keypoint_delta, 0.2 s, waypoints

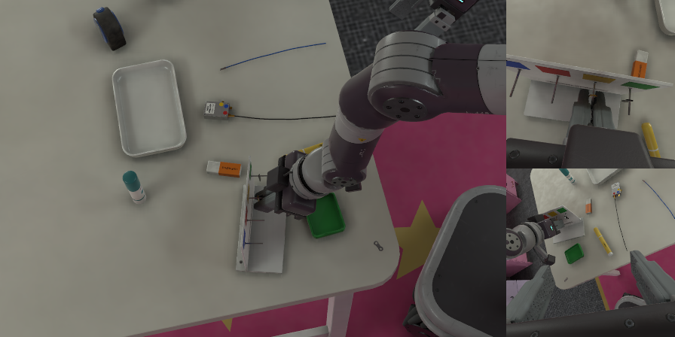R 170 1110 724, -62 73 -27, 0 35 94, 94. L -55 1317 525, -56 83 5, 9 0 100, 7. Camera 1400, -5 91 41, 100 6 0

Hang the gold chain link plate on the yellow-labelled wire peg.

R500500500500500500500500500 L500500500502500523498500477
